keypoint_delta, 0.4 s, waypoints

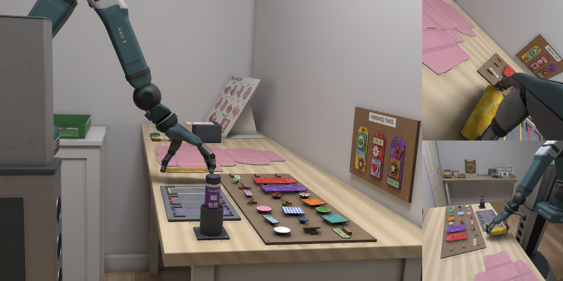R -53 313 1303, 2 100 0, 99 -2 15, 96, tips 15 -21 118, 21 112 121, 4 112 122. Base. Camera 343, 1 17 99, 100 -4 0

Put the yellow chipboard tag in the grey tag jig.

R500500500500500500500500500t499503501i500496502m500498500 B452500500
